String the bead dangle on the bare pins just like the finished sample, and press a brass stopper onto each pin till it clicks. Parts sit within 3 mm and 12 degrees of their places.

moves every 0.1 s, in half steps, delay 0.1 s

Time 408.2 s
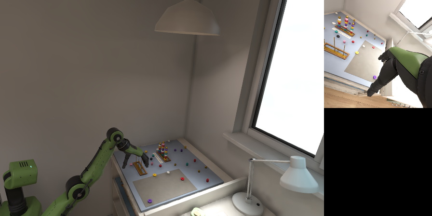C520 R476664470500600500594500535096t515488623i521606624m504606625r487607622e416669427

hold
Rm500498500
Ri498500500m500481499r500489501
Ri496500500m500456485r500458494
Ri495500500m502445462r502437467
Rm502459456r503450448
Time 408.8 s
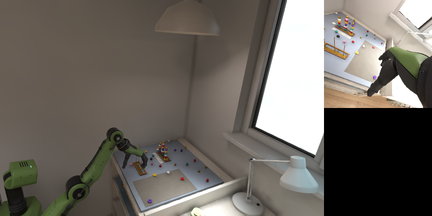C520 R476664470500600500594500535086t515488623i518605624m504572617r487576620e416669427

Ri498500500m502483469r502478458
Rr501496480
Rm500499494r500499493
Rm500500496r500500495
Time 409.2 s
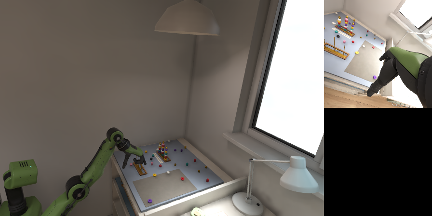C520 R476664470500600500594500535072t515488623i515605624m506544578r490539571e416669427

R500498500r500501496
R500490500e500492500
R500480500e501482501
R500472500e500472500
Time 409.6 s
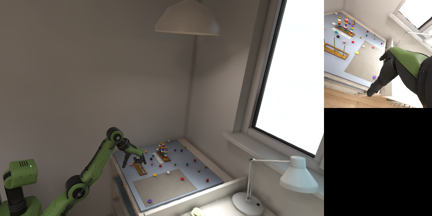C520 R476663470500600500594500535072t515488623i515605624m506544575r490540566e416668427

R500464500e499462499
R500456500e496454499
R500446500e491444498
R501444501e490442496
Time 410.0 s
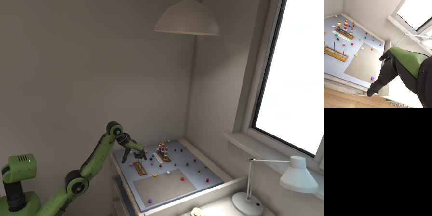C520 R476655470500600500594500535072t515488623i515605624m506544575r490540566e416660426

R501446501e494446497
R501448501e497450500
R501448501e497452500
R501450501e499452499
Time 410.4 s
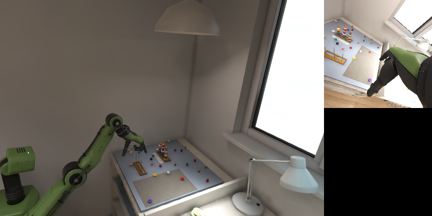C520 R476644470501600500594499534072t515488623i515605624m506544575r490540566e415649426

R501452501e500454500
R501452501e500454500
R501450501e500452500
R501450501e499452499
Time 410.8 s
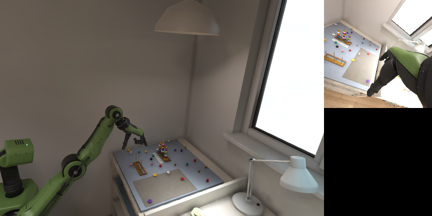C520 R476634470501600500594499534072t515488623i515605624m506544575r490540566e415639426

R501450501e499452499
R501452501e500454500
R501452501e500454500
R501450501e497452500
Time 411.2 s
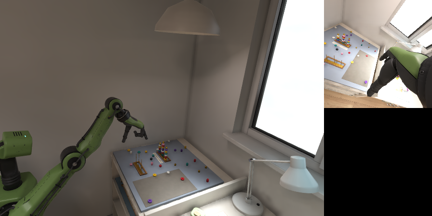C520 R476624470501600500594499534072t515488623i515605624m506544575r490540566e415629426

R500450503e497452500
R500448503e497452500
R501450501e500454500
R501452501e500454500
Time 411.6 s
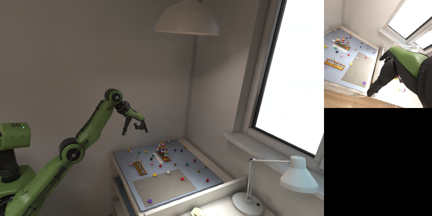C520 R476614470501600500594499534072t515488623i515605624m506544575r490540566e415619426

R501452501e500454500
R501452501e500454500
R501452501e500454500
R501456501e504458501
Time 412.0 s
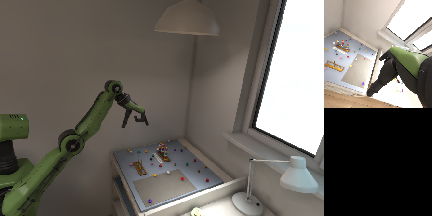C520 R476604470501600500594499534072t515488623i515605624m506544575r490540566e415609426

R501462501e510468504
R500472500e509476502
R500484500e503486500
hold
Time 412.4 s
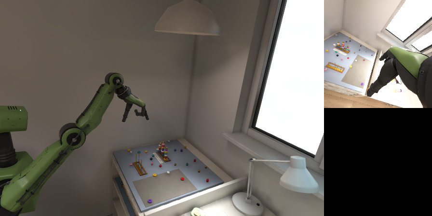C520 R476597470500600500594500535072t515488623i515605624m506544575r490540566e417602427

hold
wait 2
R500498500
R500494500
R500486500e500488500
